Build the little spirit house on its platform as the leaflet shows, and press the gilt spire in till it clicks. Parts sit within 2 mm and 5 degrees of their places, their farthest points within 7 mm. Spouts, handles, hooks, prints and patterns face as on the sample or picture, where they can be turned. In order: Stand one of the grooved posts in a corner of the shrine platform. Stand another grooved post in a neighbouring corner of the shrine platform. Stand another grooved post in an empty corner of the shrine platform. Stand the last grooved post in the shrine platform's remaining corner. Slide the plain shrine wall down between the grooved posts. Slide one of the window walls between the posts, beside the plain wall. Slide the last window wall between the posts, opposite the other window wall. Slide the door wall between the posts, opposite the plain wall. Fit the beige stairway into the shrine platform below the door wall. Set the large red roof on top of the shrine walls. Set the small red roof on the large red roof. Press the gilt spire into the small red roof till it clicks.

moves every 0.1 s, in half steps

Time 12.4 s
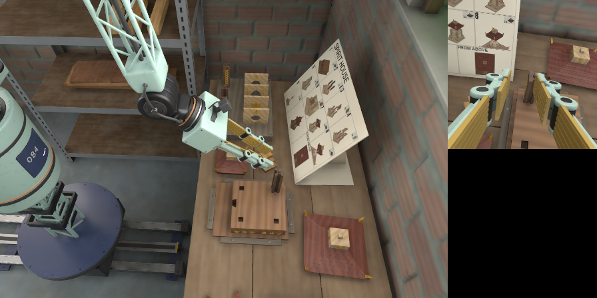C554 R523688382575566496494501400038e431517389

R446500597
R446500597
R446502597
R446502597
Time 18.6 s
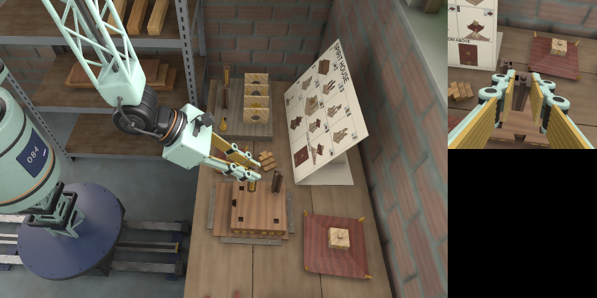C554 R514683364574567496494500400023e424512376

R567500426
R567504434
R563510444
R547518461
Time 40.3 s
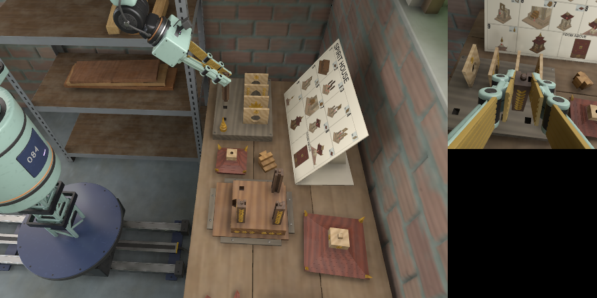C554 R497682455574567496494500400023e415509451

R511430419
R513440411
R513454402
R513468398
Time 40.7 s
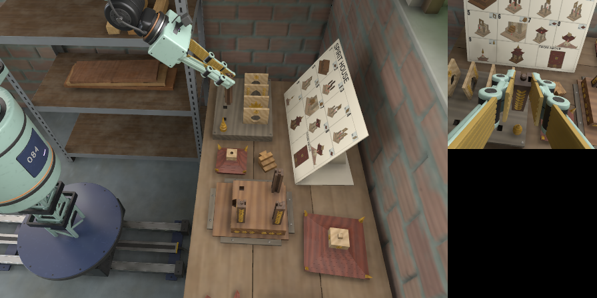C554 R499668436574567496494501400023e407498432

R516482394
R516492391
R514500390
R514508390
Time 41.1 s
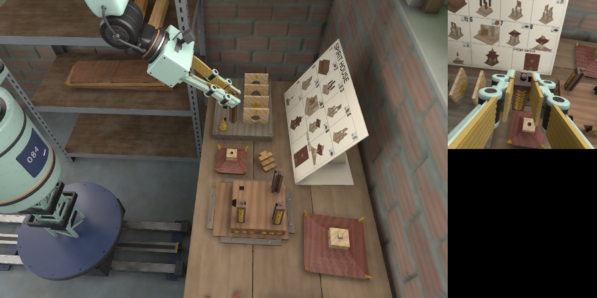C554 R503666413574567496494501400023e408496414

R515518392
R514528395
R513538402
R513550407
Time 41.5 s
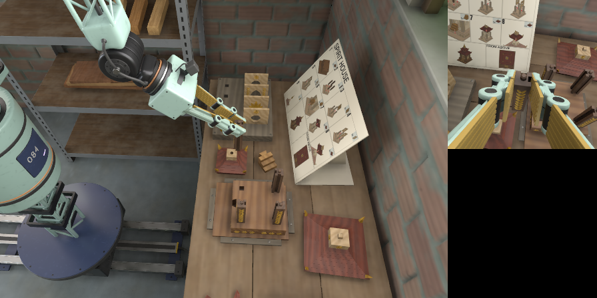C554 R505671393574567496494501400023e414501396

R511560419
R509562432
R505554454
R504544473
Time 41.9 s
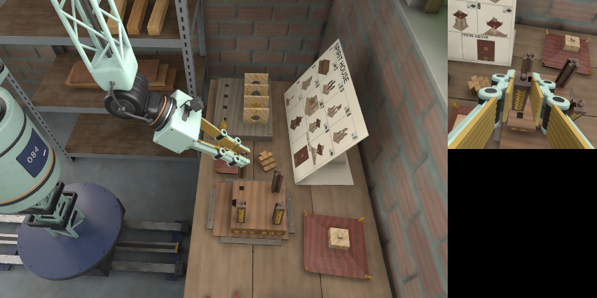C554 R508685375575566496494501400023e425512383

R501528488
R501516497
hold
hold
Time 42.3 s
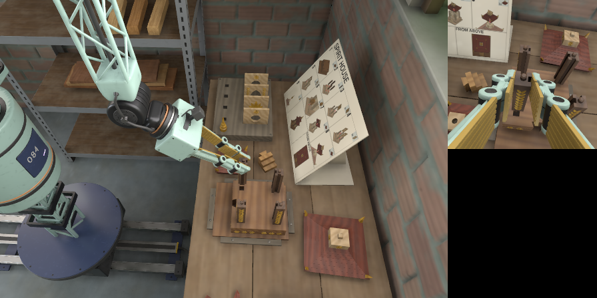C554 R508689374575566495494500400023e429516381

hold
R499514498
R499526498
R500532500
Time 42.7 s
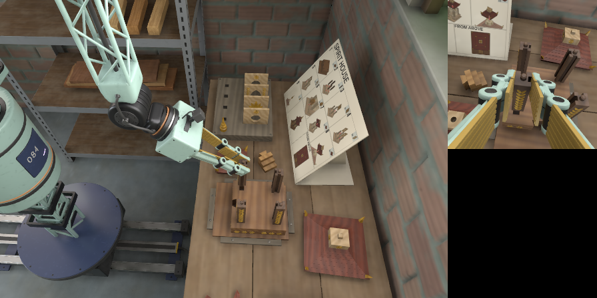C554 R508692374574567495494500400023e431518381

R498528501
R500520500
R500516500
R500512500
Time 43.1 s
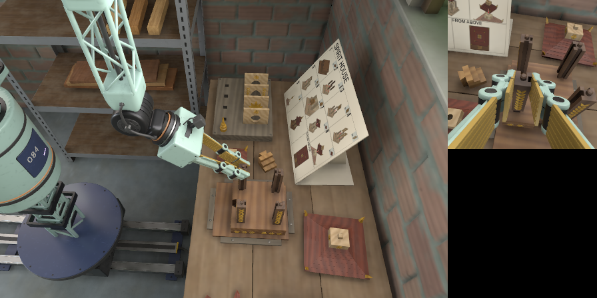C554 R508696374575566495494500400023e435523380

R500512500
R500512500
R500514500
R500518500
